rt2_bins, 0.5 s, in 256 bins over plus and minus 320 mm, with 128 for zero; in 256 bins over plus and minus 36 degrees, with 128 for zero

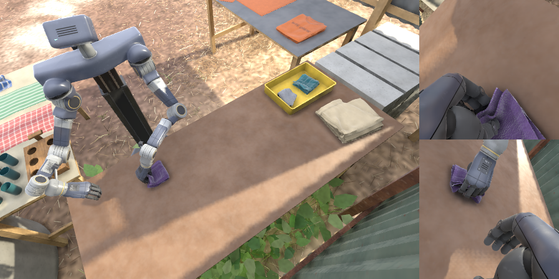R 484 -315 957, 0 0 -100, 33 94 0, 47, tips 15 16 124, 21 78 126, 3 78 126, -13 79 122, -28 80 110. L 466 -50 818, 0 20 -98, -1 98 20, 4, tips 16 -40 123, 21 -59 125, 4 -59 125, -12 -55 122, -27 -56 109. Base. Camera 1130 97 1959, -50 20 -84, 50 86 -9

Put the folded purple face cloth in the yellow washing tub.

0 128 128 128 128 128 128 130 128 128 128 128 128 128 128 128 128 128 128 128 128 128 128 128 130 138 128 128 128 255 128 128 128 128 128 128 128 128 128 128 128 128 128 128 128 128 128 128
